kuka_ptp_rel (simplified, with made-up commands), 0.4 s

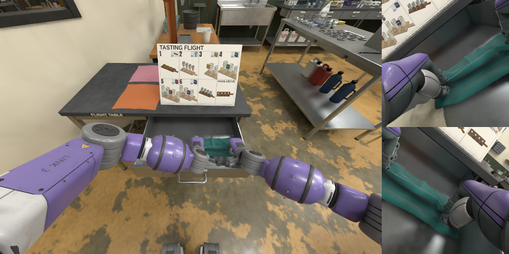R joints 49 49 -65 102 -6 -49 78, 491 -204 737, 21 0 -98, 98 0 21, 6, tips 16 46 122, 20 60 128, 4 73 131, -11 77 128. L joints 85 10 -114 86 7 -71 112, 497 -40 738, 21 0 -98, -98 1 -21, 16, tips 15 -49 122, 20 -63 128, 4 -97 129, -11 -90 127. Torso joints 450. Base. Head 0 50. Camera 155 0 1331, 64 0 -77, 0 -100 0

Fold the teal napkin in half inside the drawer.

R: GRIP(6.0)
R: SET_middle({middle_x 0.0, middle_y 5.0, middle_z 0.0})
R: SET_ring({ring_x 0.0, ring_y 3.1, ring_z 0.0})
L: GRIP(3.3)
L: SET_middle({middle_x -0.1, middle_y -5.3, middle_z -1.3})
L: SET_ring({ring_x -1.1, ring_y -4.7, ring_z -1.7})
